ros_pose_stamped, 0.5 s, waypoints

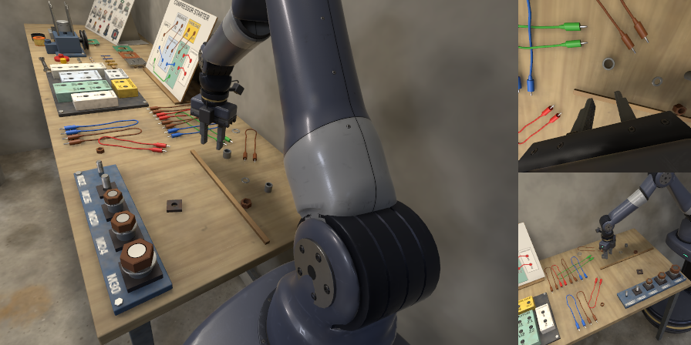R 572 -162 70, 1 0 -100, -90 -44 -1, 38. Base. Camera 14 225 483, 55 -59 -59, -65 -75 15
pose: {position: {x: 0.5715, y: -0.1621, z: 0.0703}, orientation: {x: -0.848, y: 0.530, z: -0.005, w: 0.002}}
gripper: {position: 0.0381}
base: {forward: 0.0000, left: 0.0000, turn_left: 0.000}

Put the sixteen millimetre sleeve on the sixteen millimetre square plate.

pose: {position: {x: 0.5727, y: -0.2203, z: 0.0432}, orientation: {x: -0.893, y: 0.451, z: -0.004, w: 0.002}}
